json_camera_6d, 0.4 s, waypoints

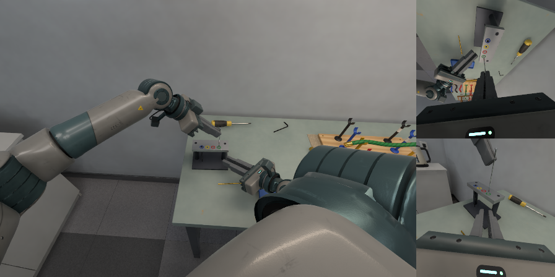R 76 88 740, -64 -25 73, 73 -51 46, 13. L 28 -21 666, 63 36 69, -29 -72 63, 2. Camera 1485, 0 -66 -75
{"right": {"position": [0.076, 0.088, 0.740], "rotation": [-0.257, -0.820, -0.512, 0.727, -0.513, 0.456], "gripper": 0.013}, "left": {"position": [0.028, -0.021, 0.666], "rotation": [-0.723, 0.595, 0.352, -0.287, -0.721, 0.630], "gripper": 0.002}}

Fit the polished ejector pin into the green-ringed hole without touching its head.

{"right": {"position": [0.076, 0.088, 0.740], "rotation": [-0.257, -0.819, -0.512, 0.727, -0.513, 0.456], "gripper": 0.013}, "left": {"position": [0.027, -0.013, 0.675], "rotation": [-0.723, 0.594, 0.352, -0.286, -0.721, 0.631], "gripper": 0.000}}
